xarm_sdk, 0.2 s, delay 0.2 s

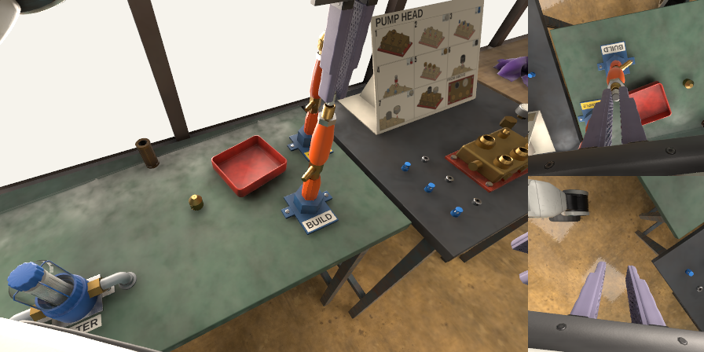R 320 -257 219, 0 0 -100, 99 -14 0, 30. L 493 -12 298, 0 0 -100, -58 81 0, 11. Base. Head 12 50. Camera 145 16 503, 63 13 -77, 21 -98 0
right.set_servo_cartesian([319.6, -257.4, 219.3, -180.0, 0.2, 82.1])
right.set_gripper_position(200)
left.set_servo_cartesian([492.5, -11.7, 297.5, -179.9, 0.0, -144.3])
left.set_gripper_position(70)
base.move(0.0, 0.0, 0.0)
head.move(12.0, 50.0)

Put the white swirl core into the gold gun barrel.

right.set_servo_cartesian([319.7, -257.2, 219.4, -180.0, 0.2, 82.1])
left.set_servo_cartesian([492.3, -11.8, 287.2, -179.9, 0.0, -144.3])
left.set_gripper_position(44)
